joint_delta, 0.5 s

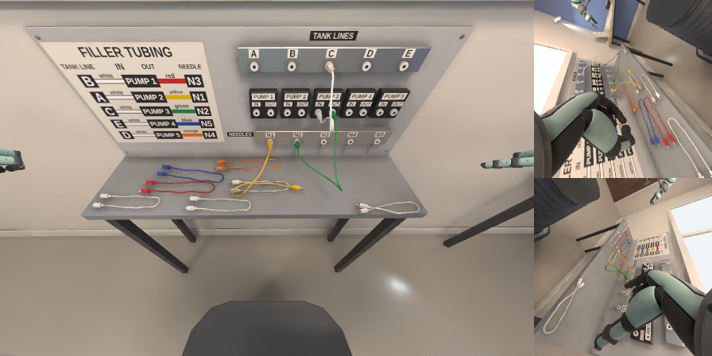R joints -19 81 59 112 149 -101 -35, 342 -443 1155, 45 -12 -88, 26 97 0, 60, tips 13 -11 103, 13 89 104, 5 36 63. L joints 91 134 -79 116 164 -72 -69, 342 441 1157, 45 12 -88, -26 97 0, 0, tips 15 -30 90, 16 -48 92, 6 -37 62. Torso joints 256. Base. Head 0 43. Camera 130 0 1379, 65 0 -76, 0 -100 0

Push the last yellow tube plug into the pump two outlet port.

R500500500500500500500501t500500500i501500500m500499500 L500500500500500500500500t500500499i500500500m500500500 B501652500
